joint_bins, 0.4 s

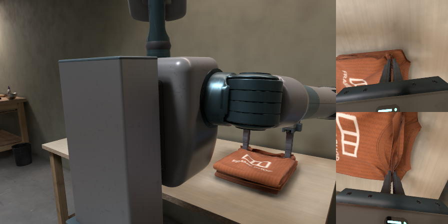R joints 83 16 -91 49 -90 88 -59, 762 -175 65, -11 1 -99, 99 2 -11, 7. L joints 88 -2 -112 37 110 -81 -53, 757 27 67, -11 0 -99, 99 3 -11, 6. Torso joints 708. Base. Camera -427 -417 503, 76 62 -19, 62 -78 -3

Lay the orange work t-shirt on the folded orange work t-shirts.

128 127 128 126 128 128 127 15 127 127 128 125 128 127 127 8 128 128 128 128
